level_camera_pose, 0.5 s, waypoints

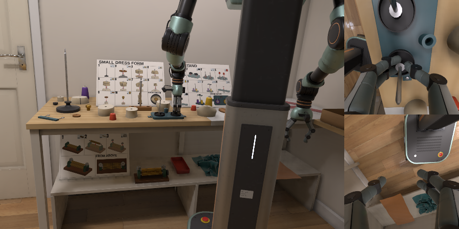R 584 384 1082, 0 100 0, -99 0 12, 59, tips 0 -39 145, 12 38 146, -12 38 146. L 40 355 1342, 0 100 -1, -12 1 99, 7, tips 0 13 144, 12 -9 146, -12 -13 146. Base. Camera 1151, 2 27 96, 100 -6 0
R646596520500600500401500512059t500500500i500500500m500500500 L510589586500600499488501599007t500500500i500500500m500500500 B500500500

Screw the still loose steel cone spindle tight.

R646596520500600500401500512060 L510589586500600499488501599015t500504500i500496500m500496500
